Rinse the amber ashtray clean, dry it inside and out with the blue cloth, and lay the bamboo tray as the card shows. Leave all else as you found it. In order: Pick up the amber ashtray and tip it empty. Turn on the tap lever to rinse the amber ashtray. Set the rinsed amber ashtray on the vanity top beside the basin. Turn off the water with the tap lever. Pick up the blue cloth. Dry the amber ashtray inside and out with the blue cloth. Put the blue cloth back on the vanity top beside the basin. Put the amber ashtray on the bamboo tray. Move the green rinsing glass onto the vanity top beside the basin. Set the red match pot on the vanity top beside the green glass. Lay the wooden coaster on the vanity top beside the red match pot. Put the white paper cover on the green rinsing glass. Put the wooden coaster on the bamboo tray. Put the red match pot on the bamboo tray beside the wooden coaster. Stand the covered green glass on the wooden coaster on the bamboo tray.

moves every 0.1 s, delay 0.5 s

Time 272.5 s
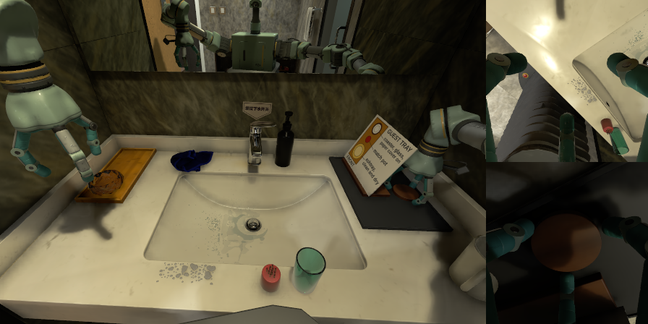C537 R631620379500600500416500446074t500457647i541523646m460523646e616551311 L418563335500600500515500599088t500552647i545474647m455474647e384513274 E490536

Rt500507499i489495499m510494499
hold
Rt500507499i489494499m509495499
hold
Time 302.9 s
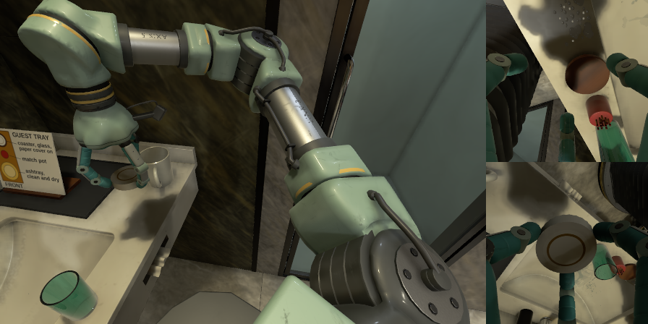C538 R442572332500600500499500400059t500462646i532519646m468519646e508525356 L417604245500600500400500503086t500551647i544474647m456475647e373540192 E452538

B500510476
B499507483
B499504491
hold
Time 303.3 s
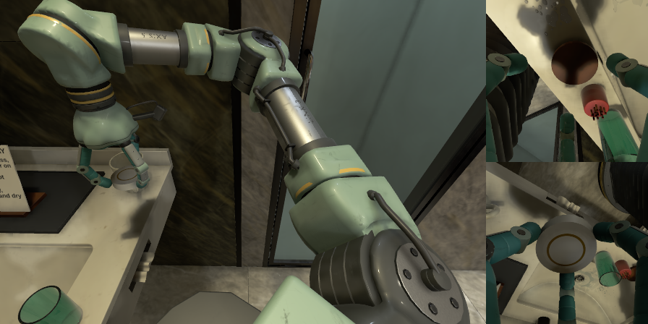C538 R443572332500600500499500400059t500462646i532519646m468519646e508525356 L417604244500600500400500503086t500551647i544474647m456475647e373540191 E452538

hold
hold
E501500
E512500
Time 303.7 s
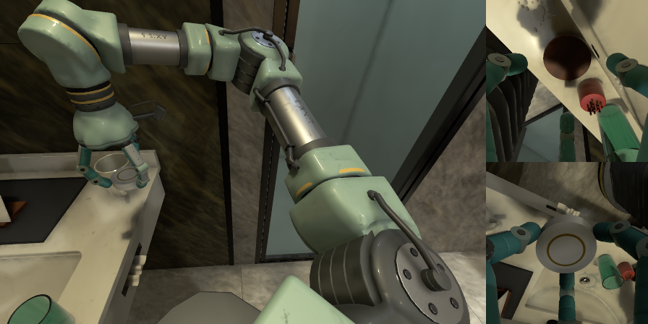C539 R443572332500600500499500400059t500462646i532519646m468519646e508525356 L417604244500600500400500503086t500551647i544474647m456475647e373540191 E452538

E533501
E562502
E593504
E621505
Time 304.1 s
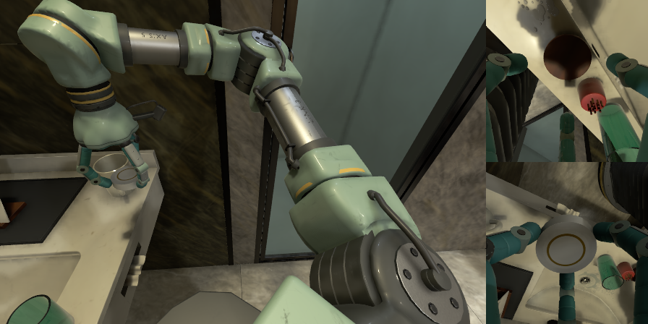C539 R443572332500600500499500400059t500462646i532519646m468519646e508525356 L417604244500600500400500503086t500551647i544474647m456475647e372540191 E452538

E644506
E660507
Rm505497499 E668507
E668507
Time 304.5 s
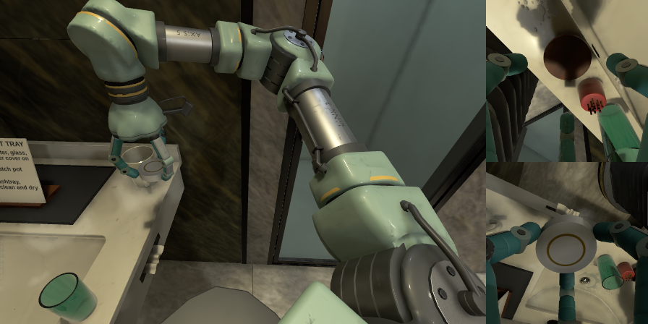C539 R464572342500600500479500402059t500462646i532519646m468519646e533525352 L422604261500600500403500523086t500551647i544474647m456475647e367540218 E464538

E660507
E643506
E620505
E591504
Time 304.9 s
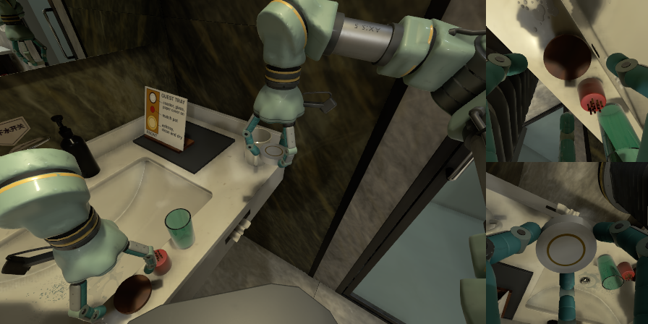C541 R538571342500600500425500434059t500462646i532519646m468519646e599524310 L455604303500600500435500576086t500551647i544474647m456475647e386539300 E500540

E558502
hold
hold
hold
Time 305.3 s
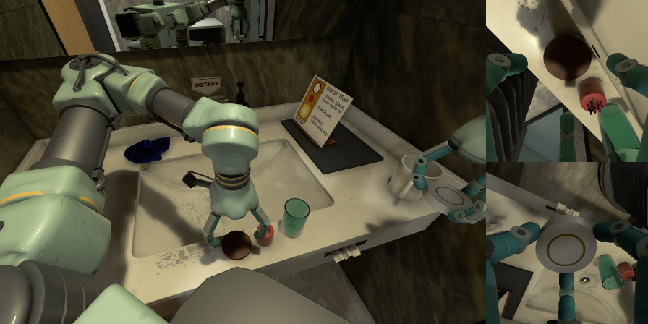C542 R596571300500600500400500491059t500462646i532519646m467518646e626524237 L507603316500600500493500600086t500551647i544474647m456475647e449539355 E536542

hold
hold
hold
L499503499500502500500
